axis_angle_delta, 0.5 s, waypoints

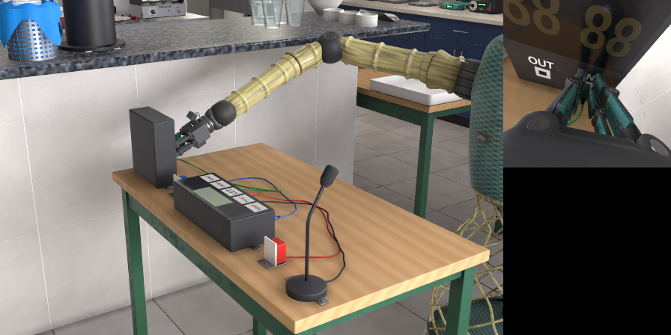R 1049 -462 63, 88 22 -42, 24 -97 0, 15. Base. Camera 1419 1516 731, -30 -89 -34, -95 32 -1

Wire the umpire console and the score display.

position: 0.0 0.0 -0.1; rotation: 0.89 -0.12 -0.44 0.1; gripper: 4.6
base: 0.0 0.0 0.0
